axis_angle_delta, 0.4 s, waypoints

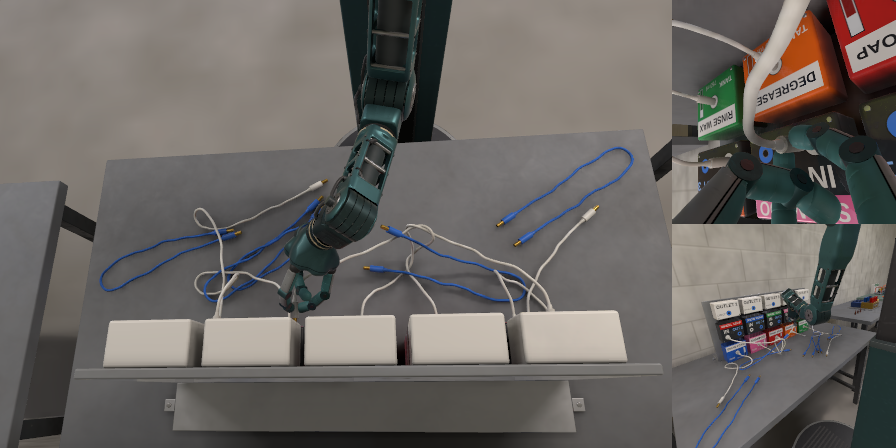R 530 -223 927, 65 -40 -64, 75 42 51, 21, tips 0 29 106, 12 7 152, -11 6 152. Base. Camera 685 -52 1799, -33 -10 -94, 2 99 -11

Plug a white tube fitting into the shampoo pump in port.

position: 0.3 0.1 0.0; rotation: 0.98 -0.19 -0.10 0.5; gripper: 1.7; thumb: 0.0 0.0 0.0; index: -2.1 -1.3 -1.4; middle: 2.0 -1.1 -1.3
base: 0.0 0.0 0.0
